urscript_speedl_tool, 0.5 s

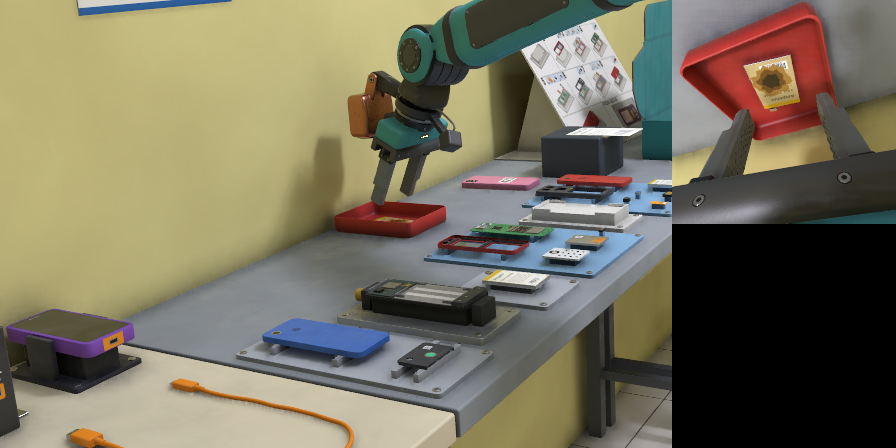R 61 307 1428, -30 91 29, -70 0 -72, 57. Base. Camera 367, -2 24 97, 100 9 0

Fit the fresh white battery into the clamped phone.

speedl(in_tool([0.133, 0.079, -0.099, -0.05, 0.00, -0.10]), a=5)
rq_move(124)
set_base([0.000, 0.000, 0.000])
